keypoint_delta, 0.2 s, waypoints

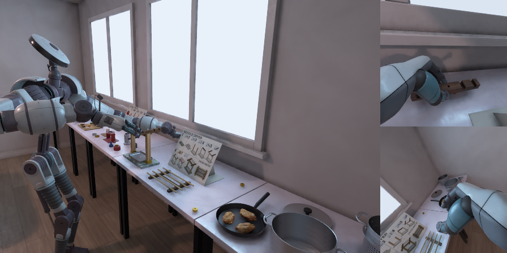R -273 340 1163, 55 57 62, 74 0 -67, 46, tips 21 25 153, 29 91 155, 5 91 155. L -4 712 1962, 41 81 -42, -71 0 -70, 22, tips 21 -38 152, 30 -80 154, 6 -81 154. Base. Camera 1577, 1 26 97, 100 -3 0

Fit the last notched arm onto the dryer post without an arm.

R500500500496501503503501497t500499500m500500500 L494457500513499511491500491t503472490i499519494m500511496 B500500500
